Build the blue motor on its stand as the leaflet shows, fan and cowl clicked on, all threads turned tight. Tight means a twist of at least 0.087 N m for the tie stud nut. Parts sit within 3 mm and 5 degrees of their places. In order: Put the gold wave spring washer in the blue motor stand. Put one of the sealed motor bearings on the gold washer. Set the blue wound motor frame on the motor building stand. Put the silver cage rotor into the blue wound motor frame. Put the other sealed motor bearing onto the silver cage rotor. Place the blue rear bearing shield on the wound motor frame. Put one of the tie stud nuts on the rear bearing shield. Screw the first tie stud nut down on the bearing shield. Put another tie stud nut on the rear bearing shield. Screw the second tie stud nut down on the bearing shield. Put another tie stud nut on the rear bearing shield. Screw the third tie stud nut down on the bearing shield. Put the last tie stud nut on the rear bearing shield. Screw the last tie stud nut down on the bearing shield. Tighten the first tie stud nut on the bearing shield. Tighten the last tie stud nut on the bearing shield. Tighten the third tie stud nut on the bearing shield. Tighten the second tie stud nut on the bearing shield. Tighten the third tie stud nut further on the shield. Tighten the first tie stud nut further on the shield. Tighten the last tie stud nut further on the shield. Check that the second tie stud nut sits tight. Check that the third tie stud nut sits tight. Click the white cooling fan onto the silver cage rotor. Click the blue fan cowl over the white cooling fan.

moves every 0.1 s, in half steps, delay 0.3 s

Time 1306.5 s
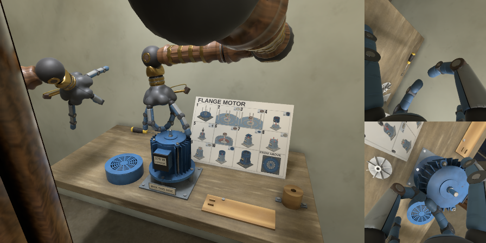C522 R477591452512598486436497423003t500489663i617500676m501512663r382500676e554507402 L396567486506557582411466530024t500522663i644500660m500478663r354500657e298545388

R502502497501510498500
R502502497501510498500
R502502497500510500500
R502502497500510500500
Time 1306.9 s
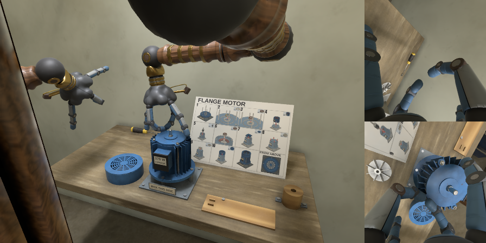C522 R477591452512598485432497427003t500489663i617500677m501512663r384500677e553506403 L396567486506557582411466530024t500522663i644500660m500478663r354500657e298545388

R502502497501508498500
R502502497501508498500
R502502497498510499500
R502502497498510499500
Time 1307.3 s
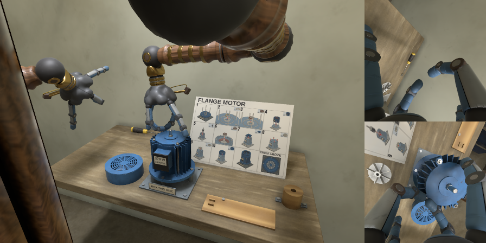C522 R477591452511598484427497432004t500489663i616500677m501512663r384500677e554507403 L396567486506557582411466530024t500522663i644500660m500478663r354500657e298545388

R502502497501510498500
R502502497501510498500
R502502497500510500500
R502502497500510500500
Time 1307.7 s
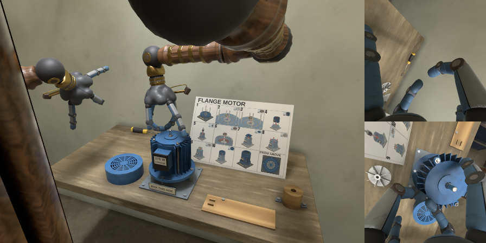C522 R477591452511598483423498436004t500489663i616500677m501512663r384500677e553507403 L396567486506557582411466530024t500522663i644500660m500478663r354500657e298545388

R502502497501508498500
R502502497501506498500
hold
hold
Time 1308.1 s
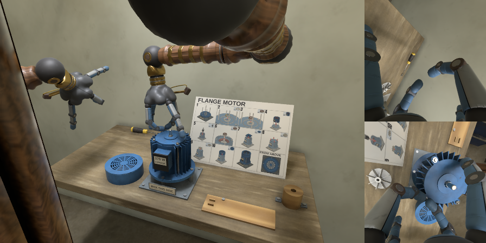C522 R477591452510598483419498441004t500489663i616500677m501512663r384500677e553508402 L396567486506557582411466530024t500522663i644500660m500478663r354500657e298545388

hold
R502498497500500500500
hold
Rt501523477i499500500m496466465
hold
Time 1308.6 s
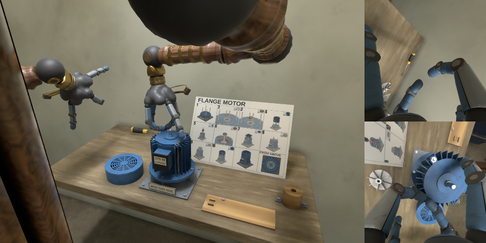C522 R477591452511598483418499443004t500489663i616500677m502512663r384500677e553508402 L396567486506557582411466530024t500522663i644500660m500478663r354500657e298545388

R502498497500500500500
hold
hold
hold
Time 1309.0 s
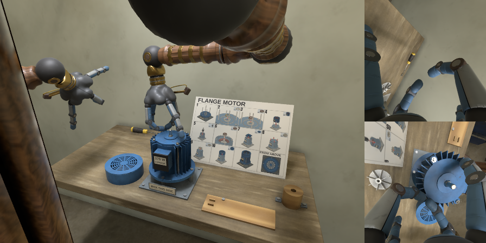C522 R477591452511598483418499442004t500489663i615500677m501512663r384500677e553508402 L396567486506557582411466530024t500522663i644500660m500478663r354500657e298545388

Rt501517484m497474476
R502500497t500505496m499491494
R502502497500504500500t500499500m500501500
Rt500498500
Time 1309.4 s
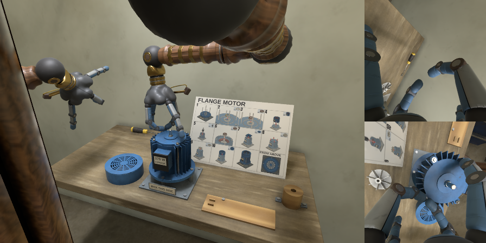C522 R477591452511598483419498442004t500489663i615500677m501512663r384500677e553508402 L396567486506557582411466530024t500522663i644500660m500478663r354500657e298545388

Rt500497500m500503500
Rt500497500m500503500
Rt500493500i507500497m500507500r493500497
Rt500490500i519500490m499509500r482500490
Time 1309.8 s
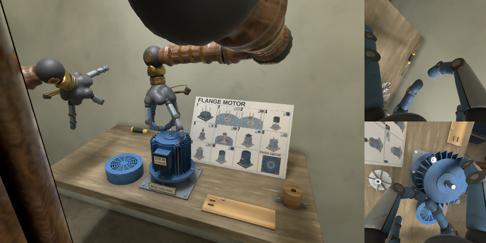C522 R477591452510598482418498443005t500489663i615500677m501513663r384500677e553508402 L396567486506557582411466530024t500522663i644500660m500478663r354500657e298545388

Rt500493500i520500488m499506500r480500488
Rt500498500i516500489m499502500r482500488
Ri514500490r487500490
Ri510500492r491500493
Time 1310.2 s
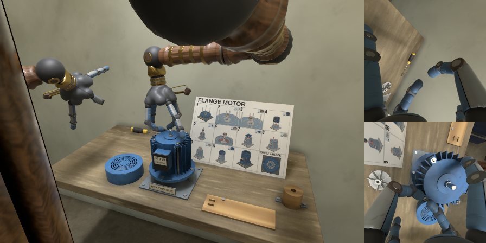C522 R478592452510598482418498443018t500481663i623500674m501519663r377500674e553508402 L396567486506557582411466530024t500522663i644500660m500478663r354500657e298545388

Ri507500494r494500495
R501496496
hold
R501496498
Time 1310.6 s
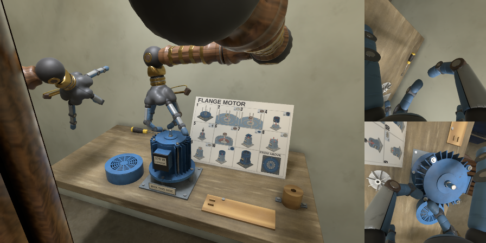C522 R477592452510598482418498443023t500479663i642500661m500521662r358500660e553508402 L396567486506557582411466530024t500522663i644500660m500478663r354500657e298545388

R501496498
hold
hold
hold
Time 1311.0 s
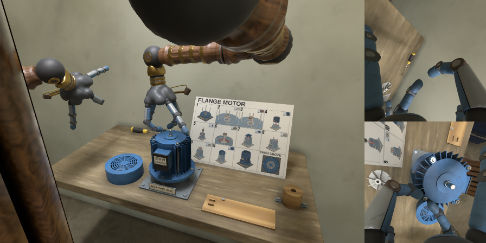C522 R477591452510598482418498443022t500479663i645500658m500521662r355500658e553508402 L396567486506557582411466530024t500522663i644500660m500478663r354500657e298545388

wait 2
R503480495503504499500t500499500m500501500
R509464494503516499500
R524470489506544502500
R538486482508570503500e553510463
R548496479506586502500e560518453
